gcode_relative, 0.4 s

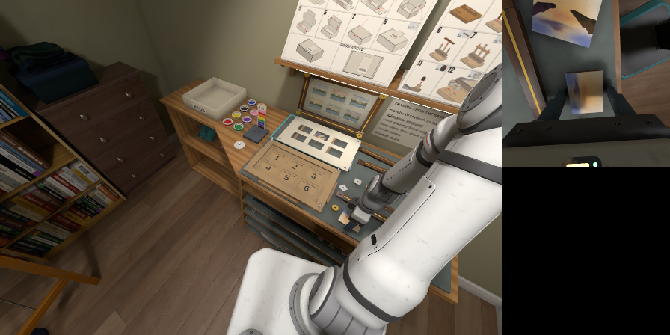R 380 -112 845, 0 0 -100, -92 38 0, 72. Base. Camera -4 173 1526, 59 19 -78, 30 -95 0

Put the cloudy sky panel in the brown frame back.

G91 G1 X-0.1 Y0.1 Z-0.5 A0.0 B0.0 C0.0 S49.0
